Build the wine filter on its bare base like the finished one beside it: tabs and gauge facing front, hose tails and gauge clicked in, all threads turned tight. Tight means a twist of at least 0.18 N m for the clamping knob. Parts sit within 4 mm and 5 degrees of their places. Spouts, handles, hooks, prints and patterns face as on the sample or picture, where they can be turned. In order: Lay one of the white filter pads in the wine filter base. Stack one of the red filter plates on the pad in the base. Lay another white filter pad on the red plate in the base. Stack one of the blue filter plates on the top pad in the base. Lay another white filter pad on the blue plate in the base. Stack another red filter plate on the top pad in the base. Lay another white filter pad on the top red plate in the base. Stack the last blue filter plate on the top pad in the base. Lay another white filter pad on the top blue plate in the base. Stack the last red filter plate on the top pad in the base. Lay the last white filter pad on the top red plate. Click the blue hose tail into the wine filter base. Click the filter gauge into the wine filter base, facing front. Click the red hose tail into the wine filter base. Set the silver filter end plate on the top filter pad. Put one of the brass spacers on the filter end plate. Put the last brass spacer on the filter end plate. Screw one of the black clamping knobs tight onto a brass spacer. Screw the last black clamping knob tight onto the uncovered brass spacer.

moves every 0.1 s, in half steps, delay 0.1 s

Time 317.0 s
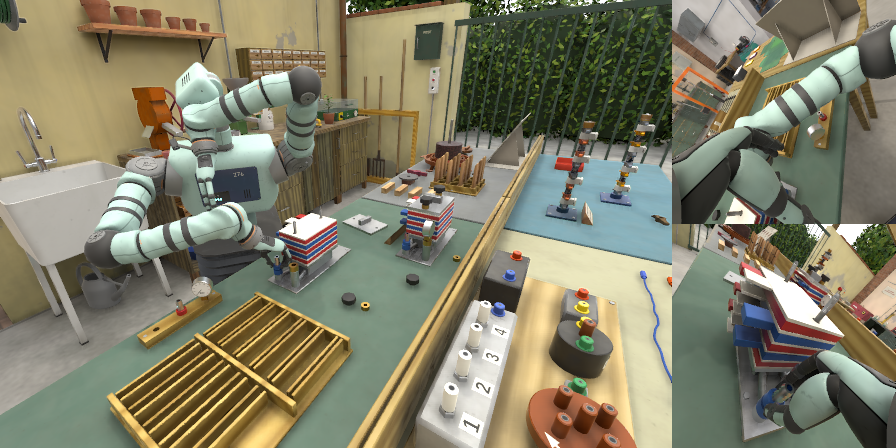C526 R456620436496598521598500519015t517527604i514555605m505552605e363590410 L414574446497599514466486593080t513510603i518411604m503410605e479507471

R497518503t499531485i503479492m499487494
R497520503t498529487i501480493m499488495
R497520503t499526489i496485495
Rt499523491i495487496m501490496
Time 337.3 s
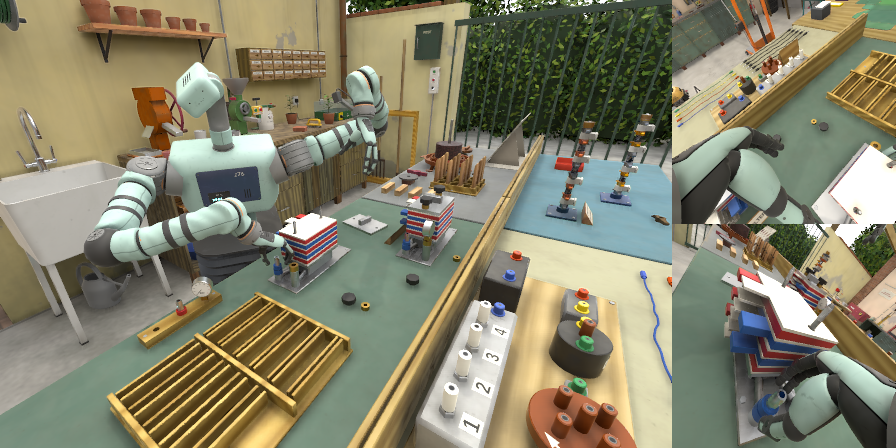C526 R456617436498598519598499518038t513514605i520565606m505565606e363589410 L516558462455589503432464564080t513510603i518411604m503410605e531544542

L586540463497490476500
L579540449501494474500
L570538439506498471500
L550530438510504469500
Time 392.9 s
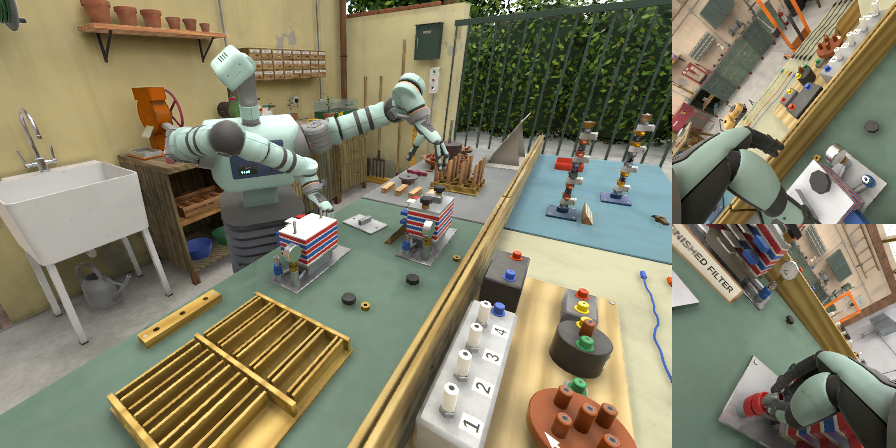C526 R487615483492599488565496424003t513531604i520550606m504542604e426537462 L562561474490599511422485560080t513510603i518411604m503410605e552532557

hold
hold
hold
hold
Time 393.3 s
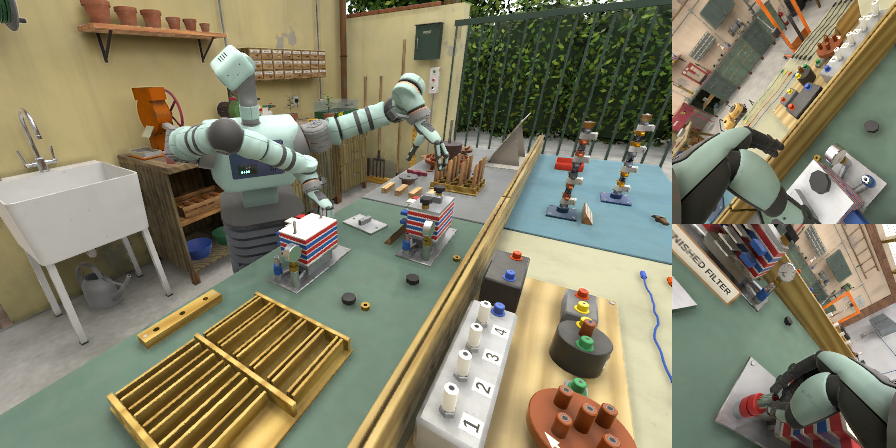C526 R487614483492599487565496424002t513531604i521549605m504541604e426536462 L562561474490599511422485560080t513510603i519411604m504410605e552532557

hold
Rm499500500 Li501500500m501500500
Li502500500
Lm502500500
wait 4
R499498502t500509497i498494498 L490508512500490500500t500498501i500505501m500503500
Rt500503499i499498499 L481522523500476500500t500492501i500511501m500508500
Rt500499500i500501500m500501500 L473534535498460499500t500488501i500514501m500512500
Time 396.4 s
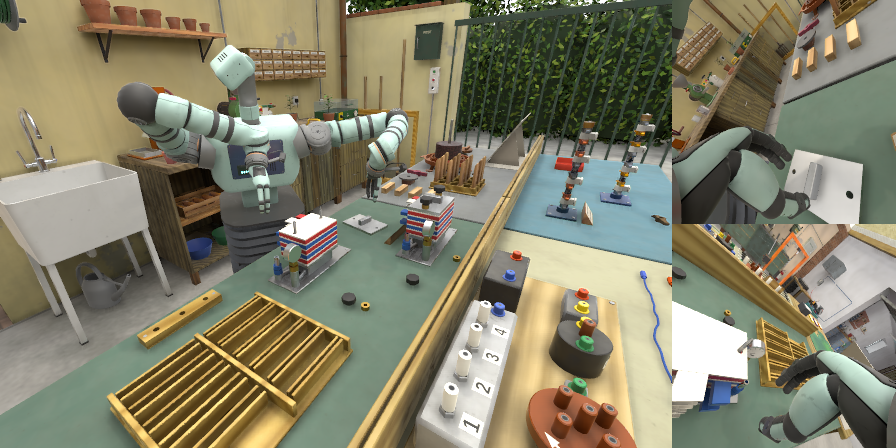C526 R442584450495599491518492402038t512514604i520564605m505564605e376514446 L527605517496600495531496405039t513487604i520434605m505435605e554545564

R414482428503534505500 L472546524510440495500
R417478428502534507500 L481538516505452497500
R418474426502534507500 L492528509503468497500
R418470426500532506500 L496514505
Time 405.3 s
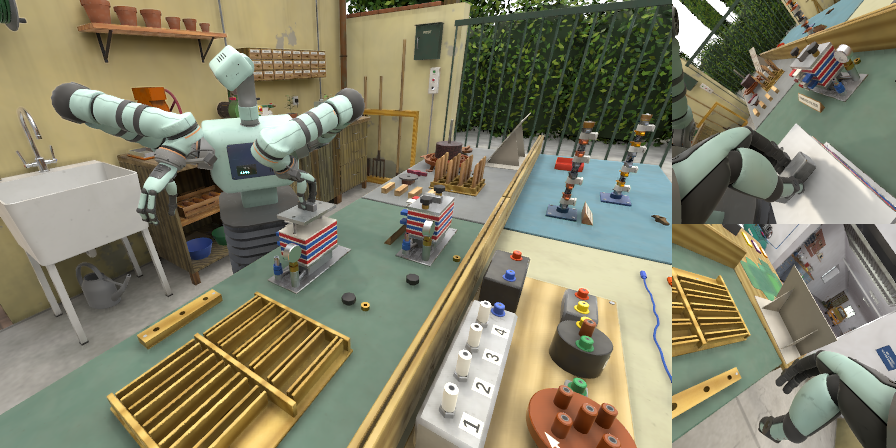C526 R400571413486599501467496406038t512514604i520564605m505565605e342512453 L477583455499600502440501420011t514472606i518447607m505448608e508522489

hold
hold
hold
L499498504502502501500
L499498504503502503500
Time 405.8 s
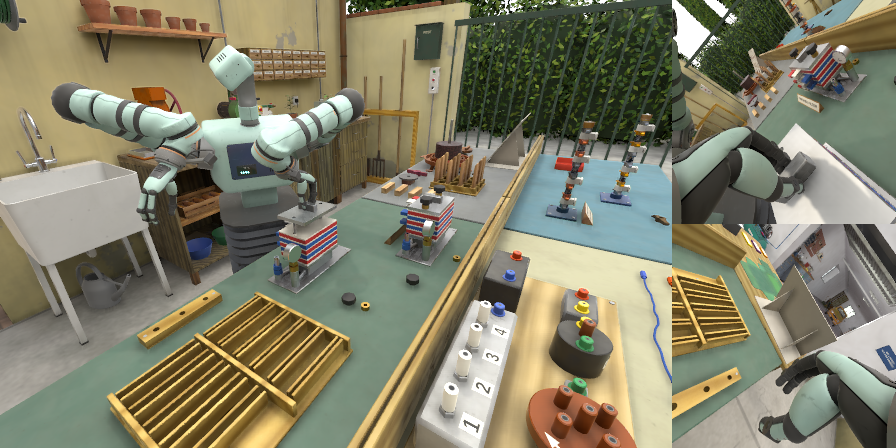C526 R400571413486599501467496406038t512514604i520564605m505565605e342512453 L477583455499600503439501421011t514472606i518447607m505448608e508522489

L500500503
L500504503
L500506503
L500506503
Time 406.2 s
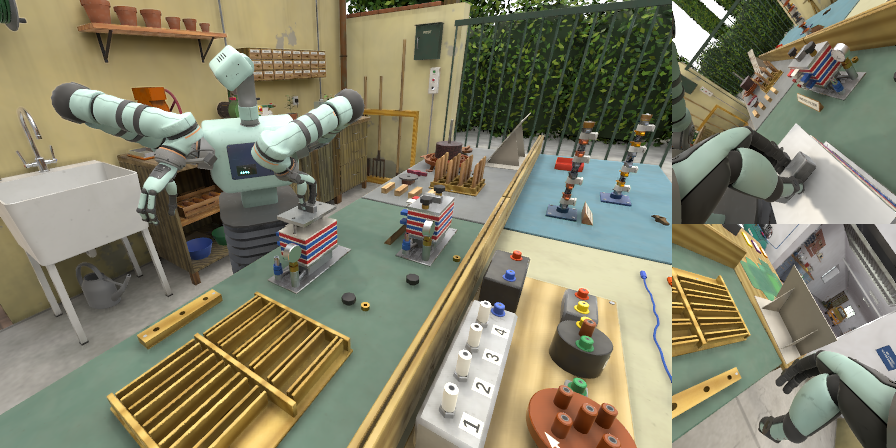C526 R400571413486599501467496406038t512514604i520564605m505565605e342512453 L477585455498600504438502421011t514472606i518447607m505448608e508523489

hold
hold
hold
L502506504
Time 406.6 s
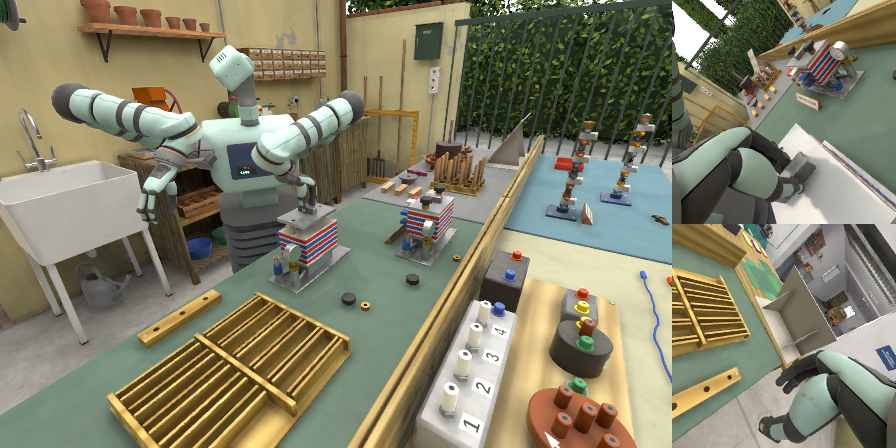C526 R400571413486599501467496406038t512514604i520564605m505565605e342512453 L477586455498600504438502421011t514472606i518447607m505448608e508523488

L502516504
L500522503
L500524503
L500522503
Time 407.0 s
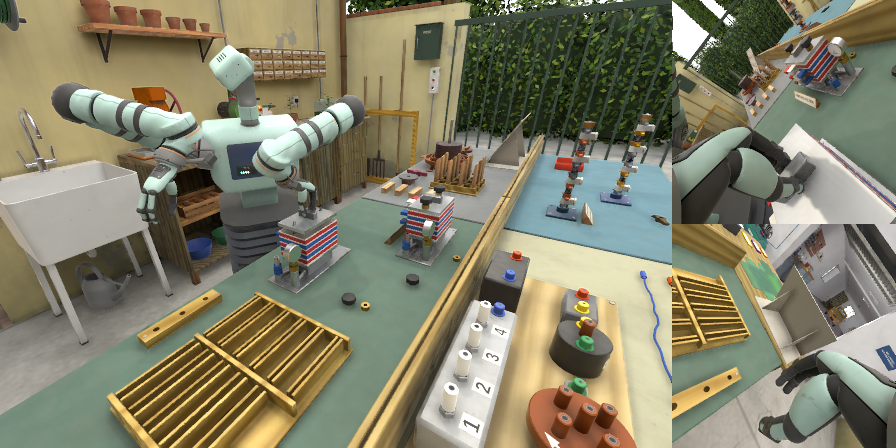C526 R400571413486599501467496406038t512514604i520564605m505565605e342512453 L477590455498600504439502421011t514472606i518447607m505448608e508526488

L500514503
hold
L502498504
hold
L500498503
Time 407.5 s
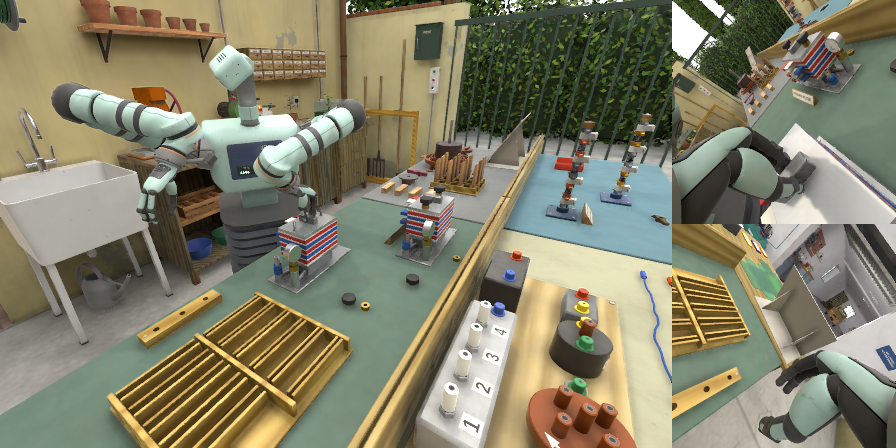C526 R400571413486599501467496406038t512514604i520564605m505565605e342512453 L477593455498600504438502421011t514472606i518447607m505448608e509529487

Lt496497499i500510497m500512495
Lt499499499i500503499m500504498
Lt500500499i500499500m500499500
Lt500499499i499498500m500498500
Lt500499500i499497500m500497500
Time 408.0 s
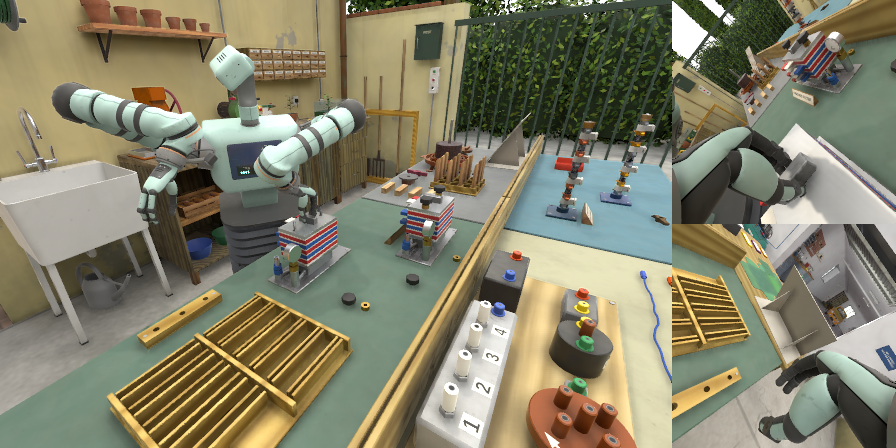C526 R400571413486599501467496406038t512514604i520564605m505565605e342512453 L477593455498600504438502421015t514475606i518446607m505447608e509529487

R500496503 Lt500501500i499497500m500497500
Lt500505499i500495499m500495499
Lt499509499i501492499m500493498
Lt499511499i502490499m500491498
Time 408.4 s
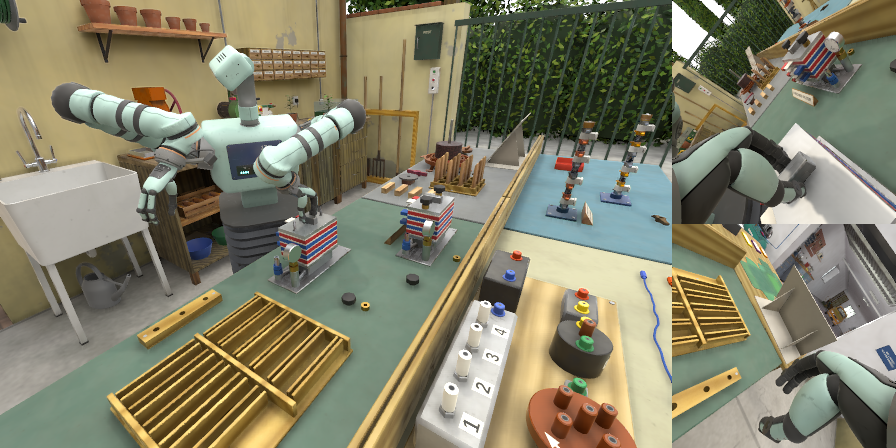C526 R400571413486599501467496406038t512514604i520564605m505565605e342512453 L477593455498600504438502421021t514477605i517443606m505443607e509529487

Lt499507500i502494500
Lt499503500i502498500
Lm501499500
hold
L500496503
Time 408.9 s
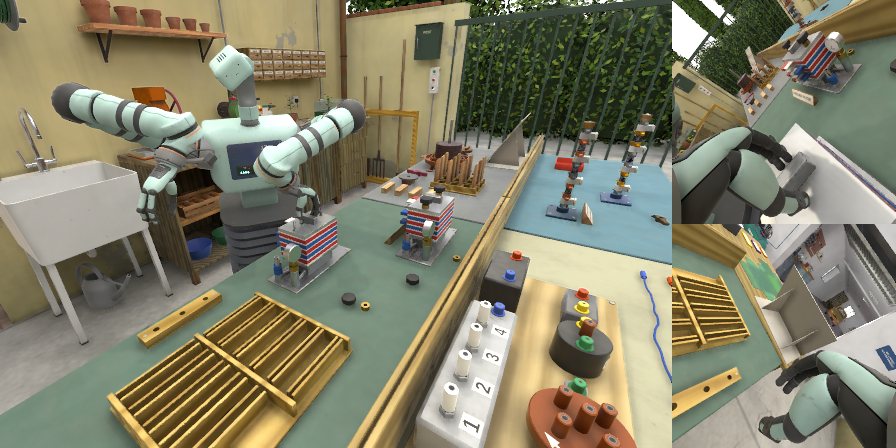C526 R400571413486599501467496406038t512514604i520564605m505565605e342512453 L477593455498600504438502421037t513485605i520436606m505436606e509529487

L500494503
L502490504
L502486504
L500474503
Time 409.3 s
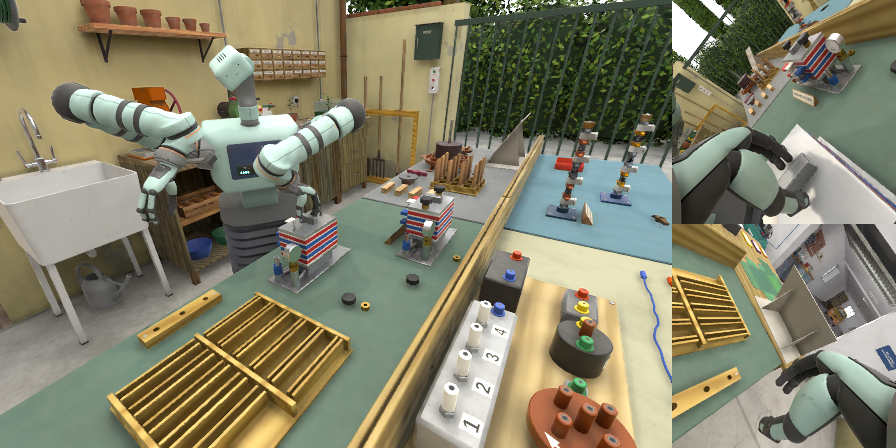C526 R400571413486599501467496406038t512514604i520564605m505565605e342512453 L477592455498600504438502421037t513485605i520436606m506436606e509528487

L502464501500502500500
L507466495500522500500
L515474489499542502500
L525490477499556502500
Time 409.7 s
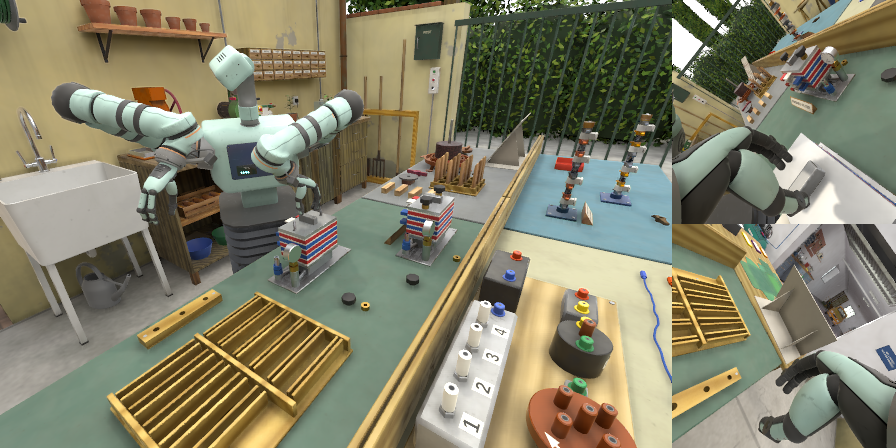C526 R400571413486599501467496406038t512514604i520564605m505565605e342512453 L478585454498600504426501432037t513485605i520436606m506436606e507520489

L534504466499564502500
L539516457497566503500
L543524452497566503500e525514505
L545528449497566503500
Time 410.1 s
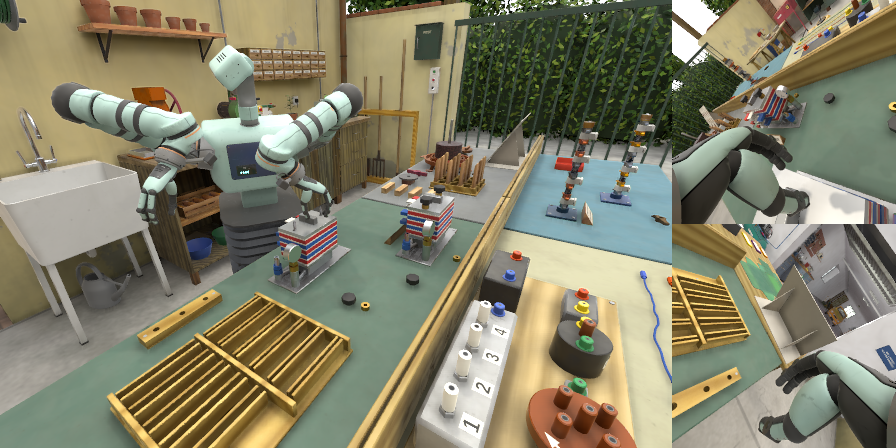C526 R400571413486599501467496406038t512514604i520564605m505565605e342512453 L486589444498600505403499476037t513485605i520436606m506436606e509519491

L547530448496566502500
L546532445496566502500
L546534445496566502500
L548534443495566503500
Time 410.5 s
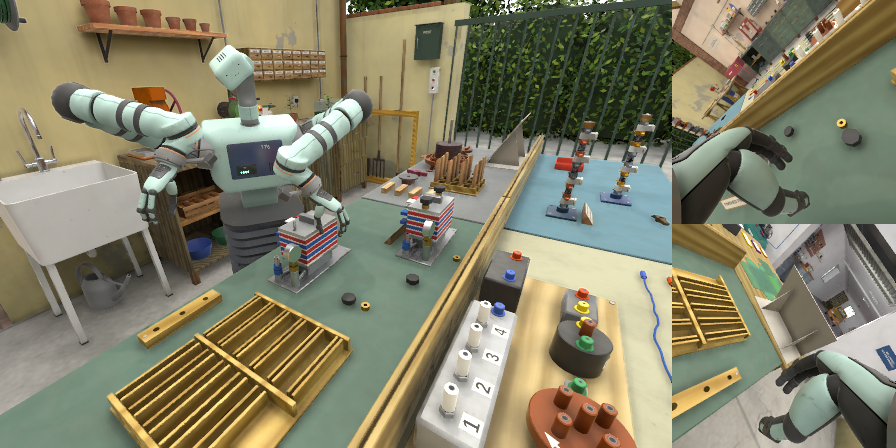C526 R400571413486599501467496406038t512514604i520564605m505565605e342512453 L495595433498600505402497519037t513485605i520436606m506436606e514523492

L546532442493564502500
L545534441494566500500
L543534442494566500500
L543534442494566500500
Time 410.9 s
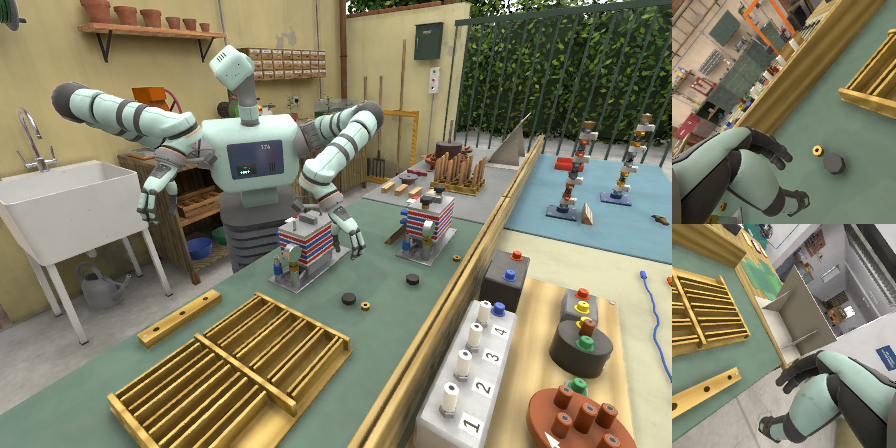C526 R400571413486599501467496406038t512514604i520564605m505565605e342512453 L506604418499600503428498569037t513485605i520436606m506436606e524533495

L542536444496566499500
L534544450497564500500
L528548458496560502500
L520542473496546502500
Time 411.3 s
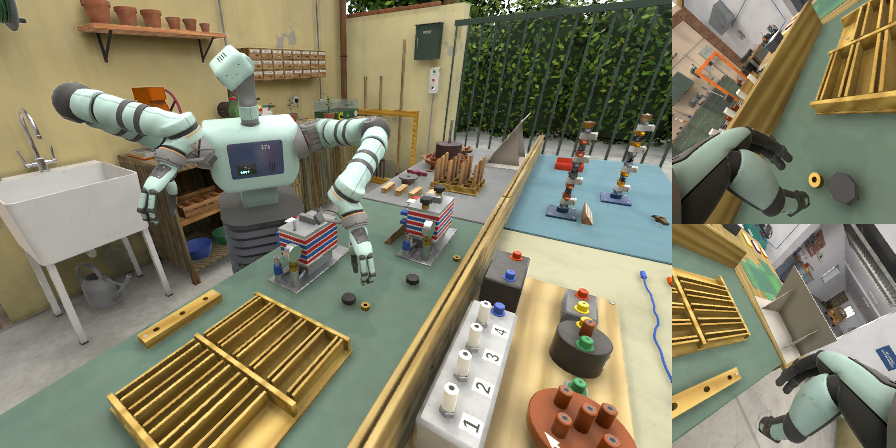C526 R400571413486599501467496406038t512514604i520564605m505565605e342512453 L514614406500600502468498595036t513485605i520436606m506436606e528545495

L510532488496528502500
L504518498497514500500
hold
hold
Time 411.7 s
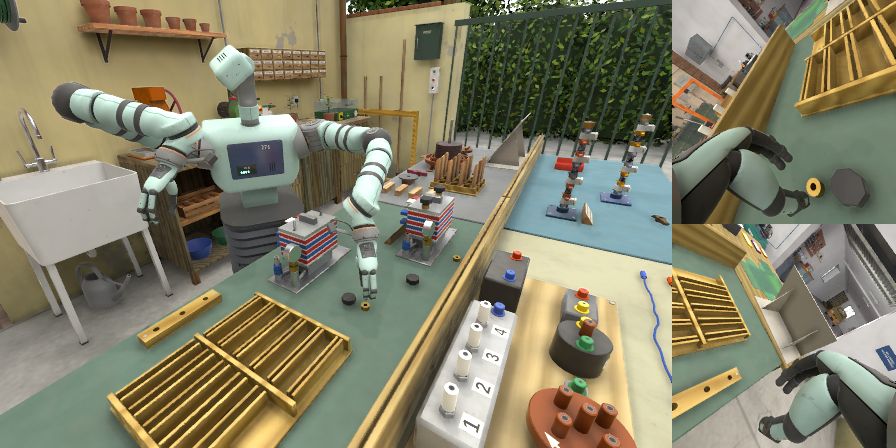C526 R400571413486599501467496406038t512514604i520564605m505565605e342512453 L515619404500600500482500598036t513485605i520436606m506436606e529550495

hold
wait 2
L497496503
hold
hold
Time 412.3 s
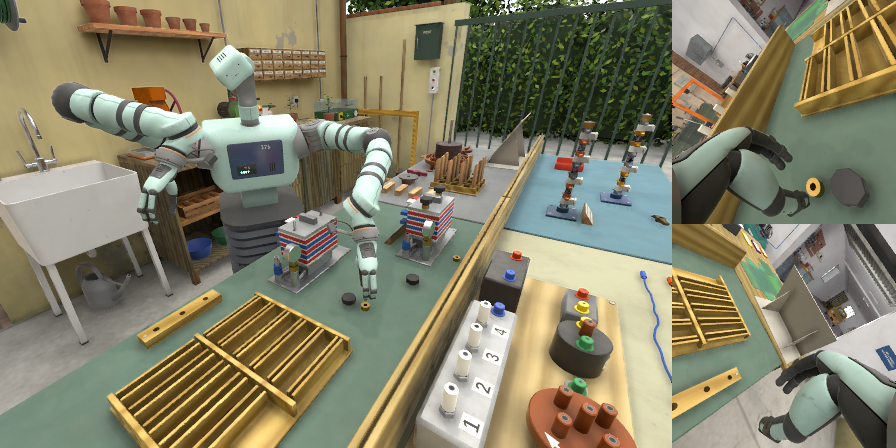C526 R400571413485599501467496406038t512514604i520564605m505565605e342512453 L515619404500600500482500598036t513485605i520436606m506436606e529550496

hold
L499510504
L499524504
L499536504
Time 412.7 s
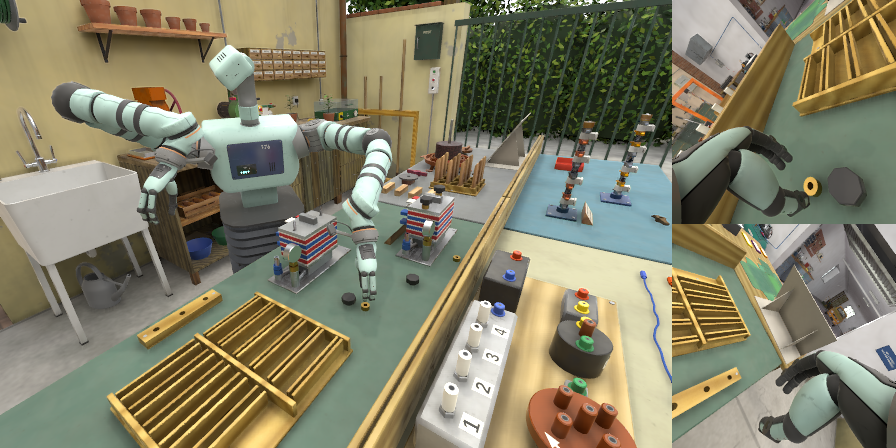C526 R400571413486599501467496406038t512514604i520564605m505565605e342512453 L515620405500600500481500598036t513485605i520436606m506436606e529550495

L499542504
L497536503
L499526504
L499512504
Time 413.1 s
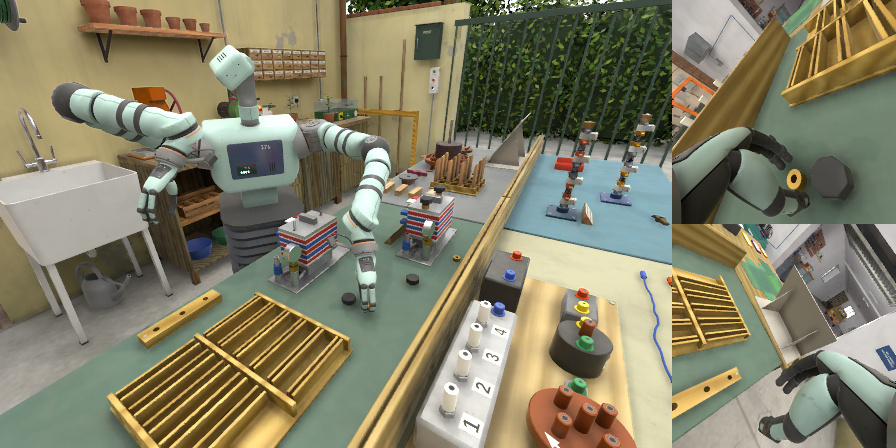C526 R400571413486599501467496406038t512514604i520564605m505565605e342512453 L515629405500600501481500598036t513485605i520436606m506436606e528556494

hold
hold
Lt500496500i500504500m500504500
Lt500494500i500506500m500506500
Lt500494500i500506500
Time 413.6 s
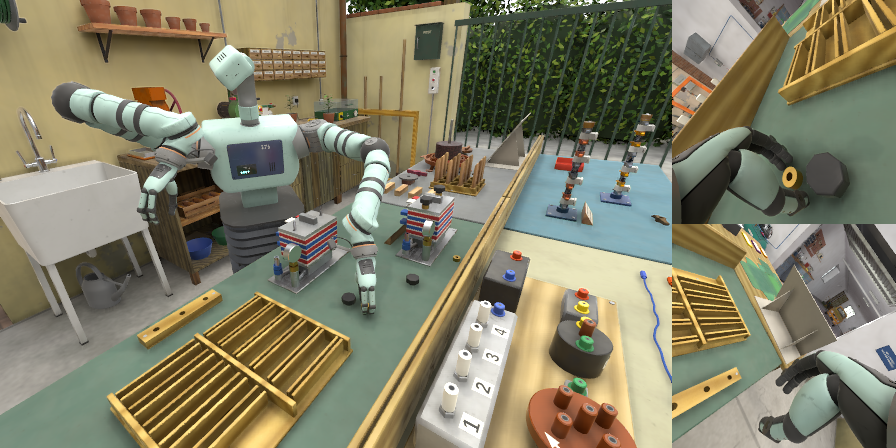C526 R400571413486599501467496406038t512514604i520564605m505565605e342512453 L515630405500600500482500598031t513482605i520439606m506439606e528557494

Lt500494500i500506500m500506500
Lt500494500i500506500m500506500
Lt500495500i500506500m500506500
Lt500494500i500507500m500506500
